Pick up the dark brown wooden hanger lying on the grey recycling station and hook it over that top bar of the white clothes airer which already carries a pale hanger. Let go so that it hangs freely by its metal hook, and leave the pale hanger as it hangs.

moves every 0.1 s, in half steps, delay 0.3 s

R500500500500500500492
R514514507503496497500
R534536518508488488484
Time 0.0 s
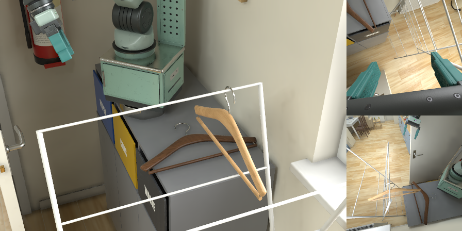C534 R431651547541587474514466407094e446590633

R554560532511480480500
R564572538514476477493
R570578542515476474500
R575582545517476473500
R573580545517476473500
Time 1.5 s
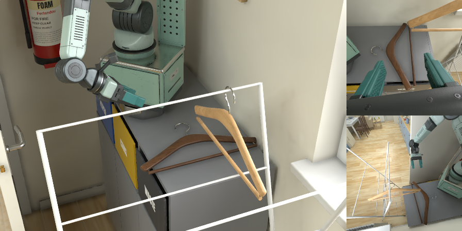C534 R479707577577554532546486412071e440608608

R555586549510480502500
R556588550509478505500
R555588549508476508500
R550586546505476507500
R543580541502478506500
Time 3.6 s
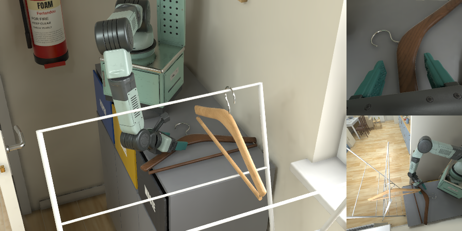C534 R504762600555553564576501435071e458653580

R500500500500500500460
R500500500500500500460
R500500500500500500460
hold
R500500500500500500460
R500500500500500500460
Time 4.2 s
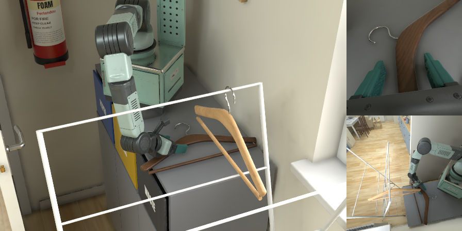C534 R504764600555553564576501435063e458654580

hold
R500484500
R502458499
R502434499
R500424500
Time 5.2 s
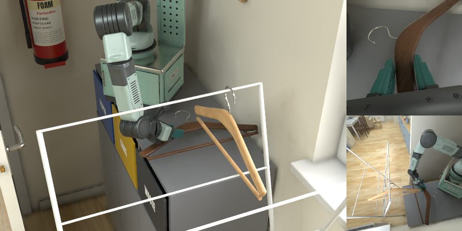C534 R504749599555554564575501434037e458640584

R485494489503512501500e489492505
R469488478503524503500
R454482467507536506500
R444478460509544507500
R438478456509546505500
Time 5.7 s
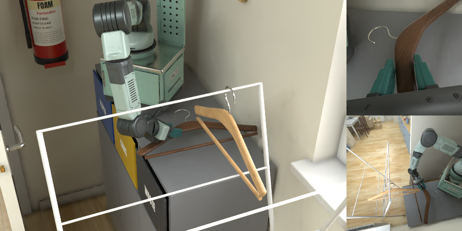C534 R499747597561553558567503426037e456638585

R435474453509548505500
R437472453510548502500
R435468447511550500500
R439462443508546492500
R444454439506544482500
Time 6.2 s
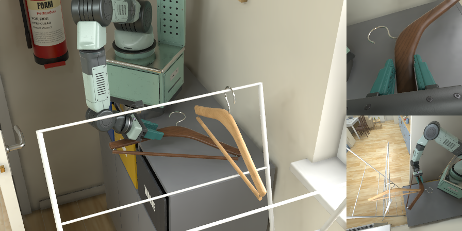C534 R485741586577553535534512407037e440633591

R459448439501536471500
R476442436499530461500
R496438432498526458500
R511438428501526456500
R527442419507528460500
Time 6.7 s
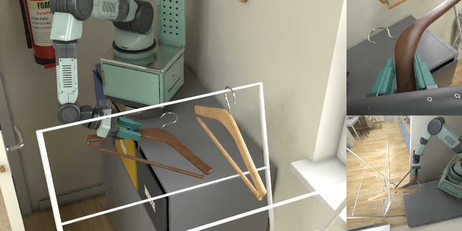C534 R472729571593536507502514401037e424633597

R537446413511532465500
R545450410517536469500
R549454410521538472500
R553460413526534474500
R555462414528532473500
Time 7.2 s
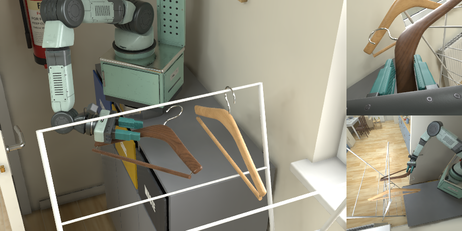C534 R480713547598502478478526406037e419639597

R556462420530528472500
R557462429532524472500
R553464441533518469500
R552466452534512466500
R543468469535504464500e521510487
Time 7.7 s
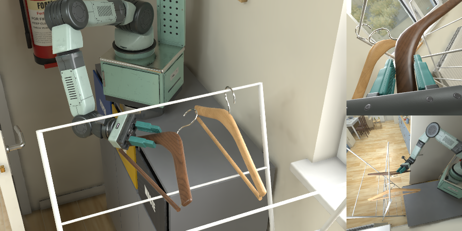C534 R492704528589490455466553422037e424641594

R536468483532496463500
R530466494527492461500
R524466501524492460500
R518464508522490460500
R514464514518490464500
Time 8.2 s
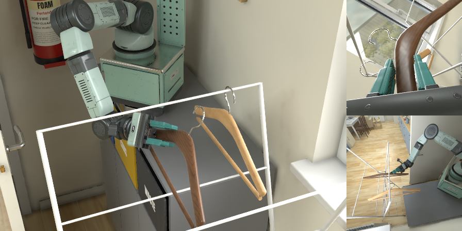C534 R503694520581474448490583444037e427643591

R508466514514490470500
R504472514510492478500
R501482508505496487500
hold
hold
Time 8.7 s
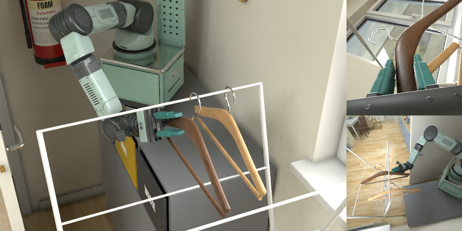C534 R506686523577461449517589457037e425646591

hold
R494500518500504500500
R489500535500508500500
R484506544
R484516544499502498500
R484528539
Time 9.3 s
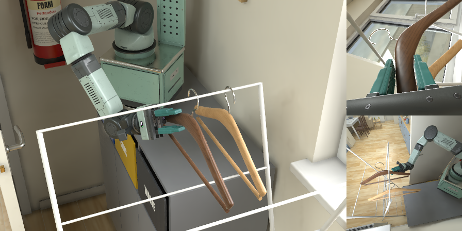C534 R505686527575461447516589457037e423645592

R488538529
R491542519
R496542510
R498534505
R501524502
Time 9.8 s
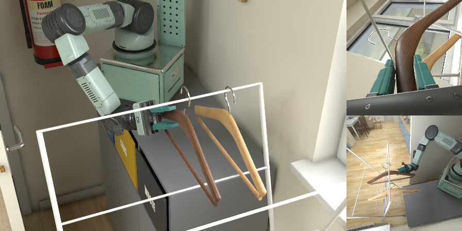C534 R501693535574460446517589457037e419650593

R500512500
hold
hold
R500500500500500500534
hold
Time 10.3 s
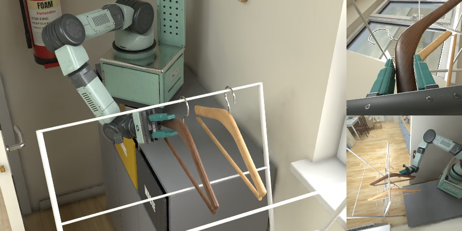C534 R501699536574460446517589457037e419655592

hold
hold
hold
hold
R498500501500500500523
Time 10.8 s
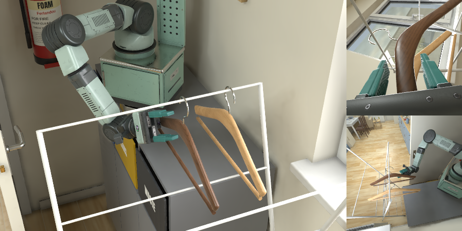C534 R501699536574460446517589457071e419655592

R480500500
R458500498
R438500506e474484520
R425498518
R427498533
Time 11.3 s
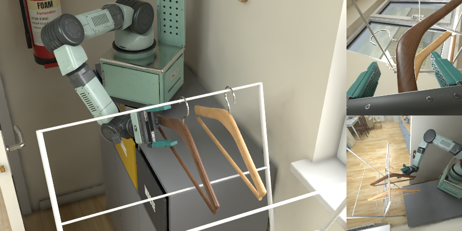C534 R497699536574460446517589457094e417654593

R432500544
R443500545
R456500540
R476500525
hold
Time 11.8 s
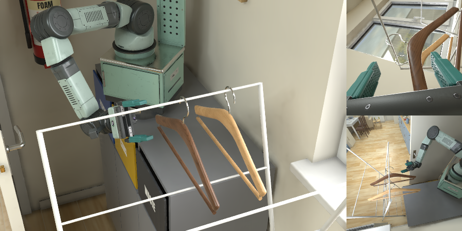C534 R479699545574460446516589457094e408650601

hold
hold
hold
hold
hold
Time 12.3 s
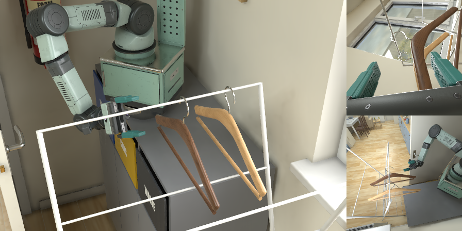C534 R476699548574460446517589457094e405649603

hold
hold
hold
hold
hold
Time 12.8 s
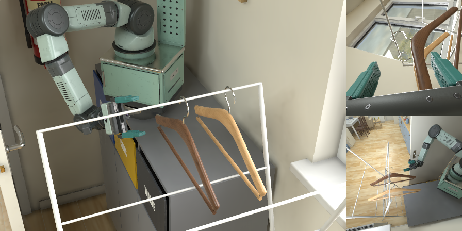C534 R476699548574460446517589457094e405649603

done
